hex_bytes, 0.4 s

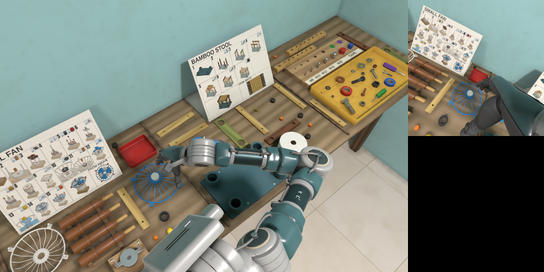R -114 961 576, -19 97 -15, -61 0 79, 96, tips 15 -11 123, 21 104 125, 4 105 125, -12 105 122, -28 103 103. Base. Camera 1181, 0 80 61, 100 0 0

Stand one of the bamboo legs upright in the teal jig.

AE19CF90D80A89980055B8038D58037FF72D80480173380080172F80180679B830800800800
